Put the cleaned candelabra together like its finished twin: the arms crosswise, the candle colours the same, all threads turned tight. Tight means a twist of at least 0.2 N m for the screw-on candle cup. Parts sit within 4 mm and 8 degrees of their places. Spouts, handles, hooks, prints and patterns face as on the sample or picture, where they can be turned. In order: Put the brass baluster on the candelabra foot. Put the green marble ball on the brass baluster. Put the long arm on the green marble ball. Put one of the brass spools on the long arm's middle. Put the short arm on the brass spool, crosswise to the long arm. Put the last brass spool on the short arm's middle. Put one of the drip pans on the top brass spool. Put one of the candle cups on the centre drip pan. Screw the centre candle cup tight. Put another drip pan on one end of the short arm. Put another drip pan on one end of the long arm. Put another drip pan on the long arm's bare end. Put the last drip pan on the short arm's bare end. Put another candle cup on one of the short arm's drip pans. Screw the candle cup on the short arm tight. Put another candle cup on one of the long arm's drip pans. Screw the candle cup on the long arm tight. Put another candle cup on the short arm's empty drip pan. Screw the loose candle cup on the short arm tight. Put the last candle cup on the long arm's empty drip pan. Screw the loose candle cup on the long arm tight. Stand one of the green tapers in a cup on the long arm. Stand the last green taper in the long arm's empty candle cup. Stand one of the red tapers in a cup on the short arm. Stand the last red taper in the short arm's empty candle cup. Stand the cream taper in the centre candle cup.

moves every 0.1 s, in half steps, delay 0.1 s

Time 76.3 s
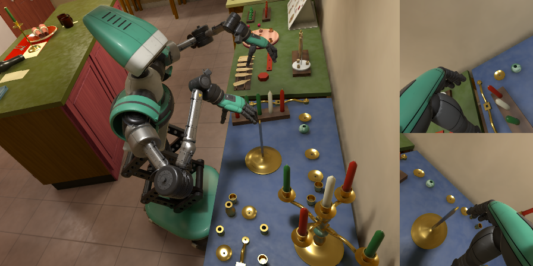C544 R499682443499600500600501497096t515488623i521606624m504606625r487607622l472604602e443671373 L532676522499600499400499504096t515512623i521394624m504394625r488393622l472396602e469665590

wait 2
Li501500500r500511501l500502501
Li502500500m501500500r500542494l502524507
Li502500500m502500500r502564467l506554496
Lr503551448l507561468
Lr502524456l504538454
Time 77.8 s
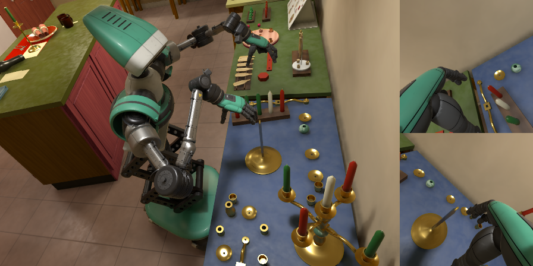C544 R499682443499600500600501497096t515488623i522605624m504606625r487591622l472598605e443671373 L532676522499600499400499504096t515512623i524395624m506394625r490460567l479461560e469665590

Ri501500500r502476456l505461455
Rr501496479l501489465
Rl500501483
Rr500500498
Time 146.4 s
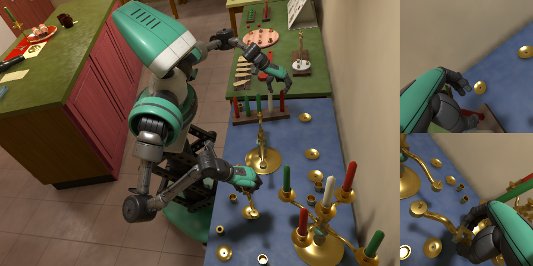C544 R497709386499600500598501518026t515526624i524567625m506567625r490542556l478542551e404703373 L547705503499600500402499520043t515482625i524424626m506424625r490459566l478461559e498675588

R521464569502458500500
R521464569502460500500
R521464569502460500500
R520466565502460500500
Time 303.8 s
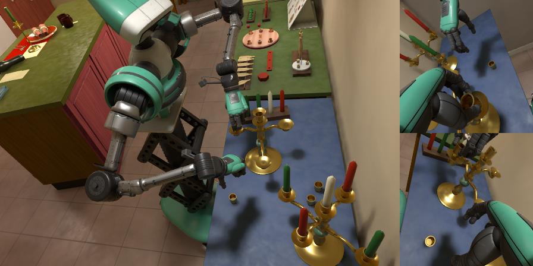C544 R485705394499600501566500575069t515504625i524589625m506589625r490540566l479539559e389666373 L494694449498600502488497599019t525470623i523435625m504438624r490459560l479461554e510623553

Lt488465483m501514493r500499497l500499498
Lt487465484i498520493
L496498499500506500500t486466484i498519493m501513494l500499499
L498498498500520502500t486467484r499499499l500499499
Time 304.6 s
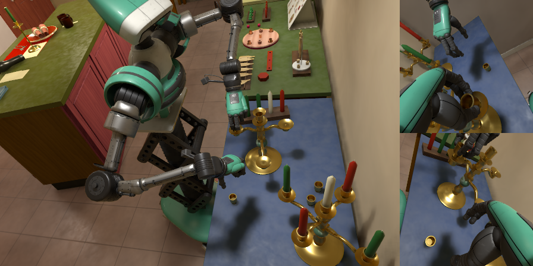C544 R485705394499600501566500575069t515504625i524589626m506589625r490540566l479539559e389666373 L494694449499600502502498600020t523471624i523435625m505437624r490458556l478458551e510623553

Lt484469486
Ri500499500m500499500 Lt490471488i499515495m500511495
R498500502500490500500t500505500i500494500m500493500 L500498498t494487496i500507498m501505498
R497502505500476500500t500510500i500489500m500489500 L500500500t501500500i500499500m500499500
R495514507500466500500t500510500m500495500 L502500500502500500500t500501500
R493530507500462500500t500508500i500495500m500495500 L500498500t499501500i499498500m500498500
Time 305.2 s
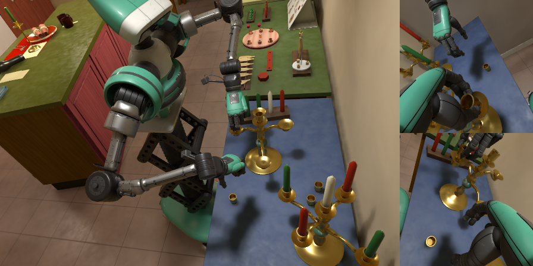C544 R484705395499600501561500580059t515508625i524583626m506583625r490540566l479539559e390665372 L494694449499600502502498600021t525472624i524434625m505437624r490457556l478458551e510623553

R493542507500462500500t500503500i500498500 L500488500t498502500i500498500m500497500
R495546505500462500500t500498500m500500501 L500474500t498503500i500496500m500496500
R495546505500464500500t500503500i500497500m500498500l500500499 L509456515500498500500t494510500i500492500m501490500r500501504l500502504
R495546505500464500500t500500499i500499500m500499500l500499500 L518444533498492500500t491510500i500494500r500501503l500501503e486468545
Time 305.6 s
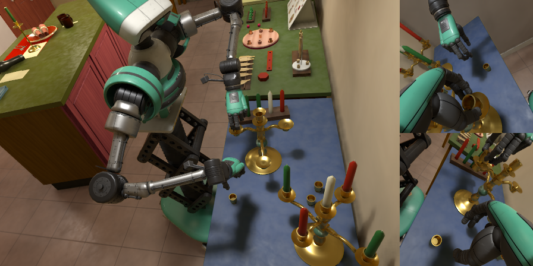C544 R483713396499600501538500593048t515515625i524578626m506578625r490540566l479539559e395663370 L494692449499600503502497600028t524475624i523431625m505433624r490457556l478458551e509622553

R495546507502464500500t500505499i500498499m500497499l500500499 L531450559498488500500t493506500m501494501r500502507l501502506
R495546507500464500500t500501500i500501500m500499500l500500501 L541464580500486500500t496501500r500501504l501500503
R495546505500464500500 L549480593500486502500l500500503
R497546505500464500500t500499500m500501500 L552488596500486500500r500500502l500500502
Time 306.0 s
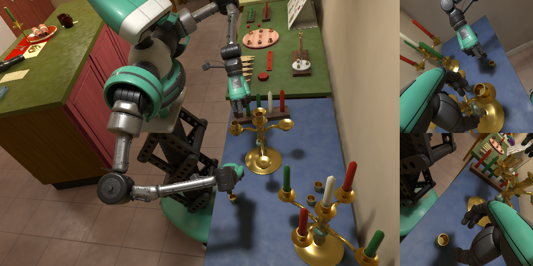C544 R482722398499600501513499599043t515517624i524576625m506577625r490540566l479539559e401664369 L500682459499600502495498600043t516483624i523425625m506425625r490459562l479460556e505617566

R497546505500462500500t500499500 L552494596500486500500r500500502
R497546505500462500500 L552498596500486500500r500500502e444512581
R496546503500464500500 L552500596500486500500r500500502l500500501e441512576
R498546502500466500500 L552502594500484500500e441514566
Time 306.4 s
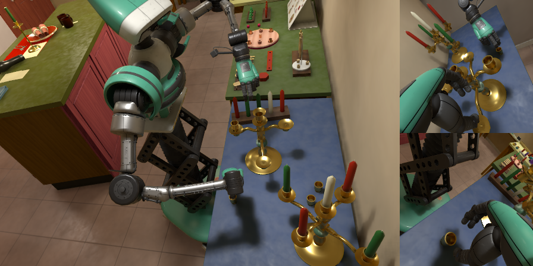C544 R481732399499600501486499599046t515516624i524577626m506577625r490540566l478539560e408669370 L511681478499600501485499599042t516482624i523425625m506425625r490459564l478460558e495620585

R498534502500474500500 L552506594500484500500e441516557
L552512594500486500500
L546522585500488500500l501501501
L537536569500488500500
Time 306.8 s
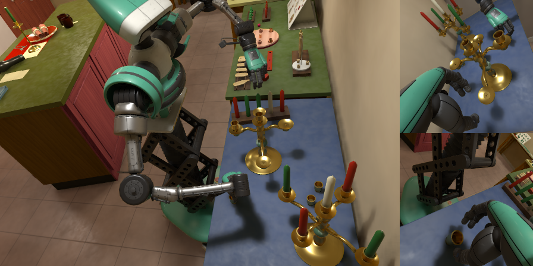C544 R481739400499600501469498595046t515516624i524577626m506578625r490540566l478539560e413673372 L521682497499600500475499597042t516482624i523425625m506425625r490459566l478460559e483624597

L524532542502492500500
L511516518502496500500
hold
hold
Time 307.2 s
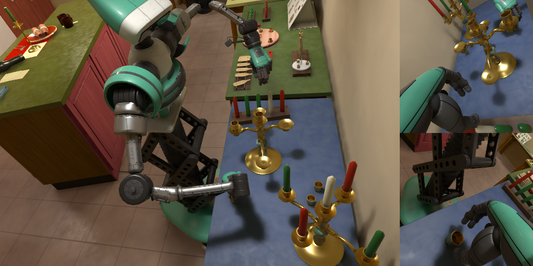C544 R481738400499600501469499595046t515516624i524577626m506578625r490540566l478539560e413673372 L527687507499600500469499595042t516482624i523425625m506425625r490460566l479461560e478627601

hold
hold
R498520502500498498500t500501500i500499500m500499500
R497538505t500505500i500495500m500495500
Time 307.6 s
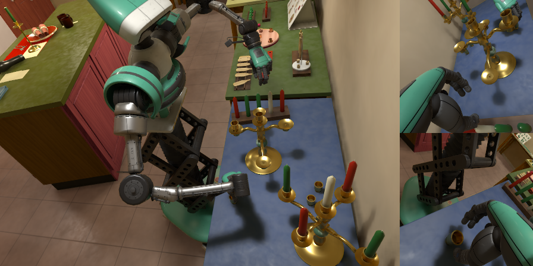C544 R481738399499600501469499595046t515516624i524577626m506578625r490540566l478539560e413673372 L527687507499600501469499595042t516482624i523425625m506425625r490460566l479461560e478626601

R497546505
R500538502t500505500i500495500m500495500
R500522500t500504500i500494500m500495500
Rt500504500i500494500
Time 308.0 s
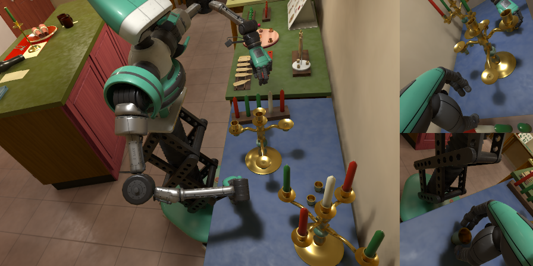C544 R481747400499600501468499595035t515521624i524571626m506572625r490540566l478539560e413675375 L527687507499600501469499595042t516482624i523425625m506425625r490460566l479461560e478626601

Rt500504500i500494500m500495500
Rt500504500i500494500m500495500
R500500500t500504500i500494500
Rt500501500i500498500m501500500
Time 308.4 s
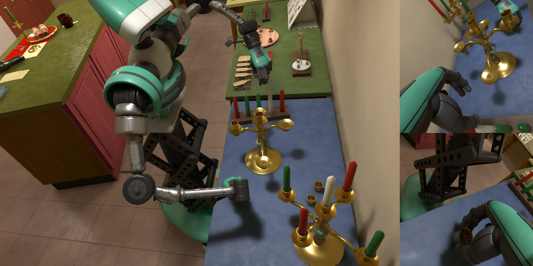C544 R481747400499600501468499595025t515525625i524565626m506567625r490540566l478539560e413676375 L527687507499600501469499595042t516482624i523425625m506425625r490460566l479461560e478626601

Rt500507499i499497499m500498499l500500499
Rt501512497i499495498m500496498r500500497l501500497
Rt501511497i499495498
Rt501511497i499493498m500494498r500500497
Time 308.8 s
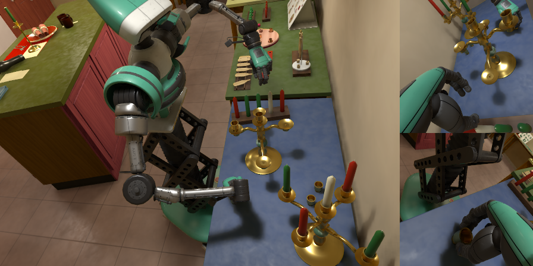C544 R481747400499600501468499595023t515527624i524564626m506566625r490540564l479539558e413676375 L527687507499600501469499595042t516482624i523425625m506425625r490460566l479461560e478626601

Rr500500497l501500497
R500490500
R500472500500498500500t502512497r500500497
R500446500500494500500r500500497l500500498
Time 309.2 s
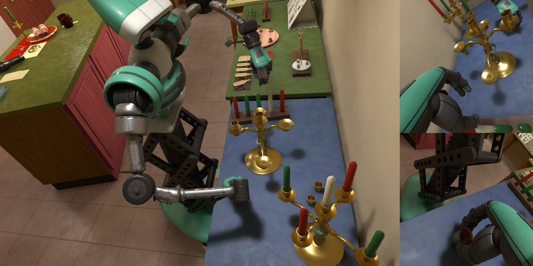C544 R481746400499600501468499595023t515526624i524564626m507566625r490540561l479539555e413676375 L527687507499600501469499595042t516482624i523425625m506425625r490460566l479461560e478626601

R503420504500488500500i499493498l500500498
R511402506500486500500t502514497i499492498m499494498r500501498l500501498
R520392509500484500500t502515496m499493498
R531392515500484500500r500501499l500501499
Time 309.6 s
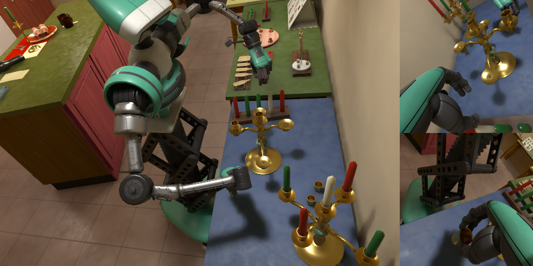C544 R482730401500600501461499592023t515527624i524564626m506566625r491540558l479540553e414671371 L527687507499600501469499595042t516482624i523425625m506425625r490460566l479461560e478626601

R542394519500482500500i498491497r499501499l500501499e559478489
R556404526500482502500e579468490
R570414530500484502500e595464497
R582428536500484500500r500501499l500501499e603468510
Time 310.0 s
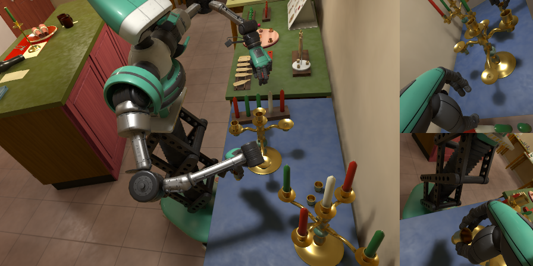C544 R492710405499600500450499586022t515527624i524564625m506565625r490541557l478541552e425667369 L527687507499600501469499595042t516482624i523425625m506425625r490460566l479461560e478627601

R590436538500484500500e609466521
R588452539502484500500e602464526
R581472534502486500500r500502499e591464530
R557490524500490498500e561472523
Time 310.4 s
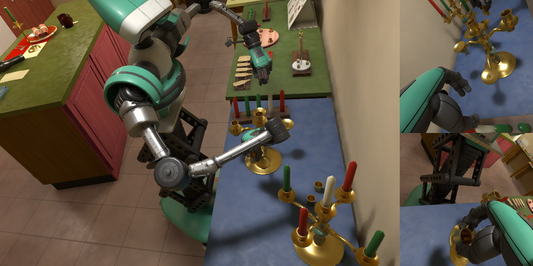C544 R509699412499600501440499580022t515527624i524564625m506565625r490542556l478542551e446660372 L527687507499600501469499595042t516482624i523425625m506425625r490460566l479461560e478626601

R528496511
R507498503
hold
hold
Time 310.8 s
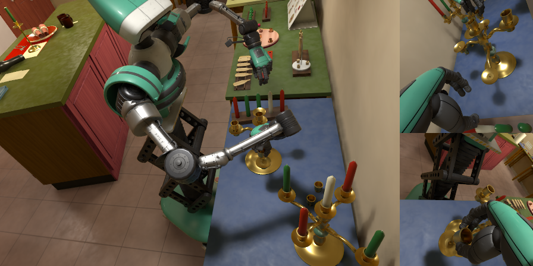C544 R515698414499600500438500578022t515527624i524564625m506565625r490543555l478542551e454656375 L527687507499600501469499595042t516482624i523425625m506425625r490460566l479461560e478626601

R502516500502500498500e497496496
R504530499504500497500e497494494
R504534499e499496496
R502528498
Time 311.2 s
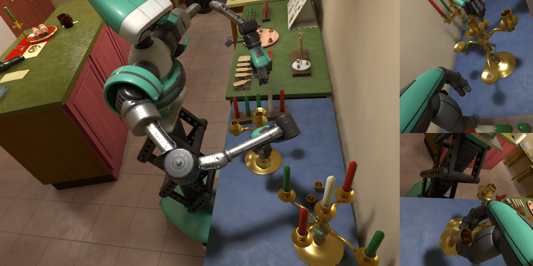C544 R515702414501600501438499578022t515527624i524564625m506565625r490543555l478542551e454656375 L527687507499600501469499595042t516482624i523425625m506425625r490460566l479461560e478626601

R500520500
R498514500
R498508500
hold
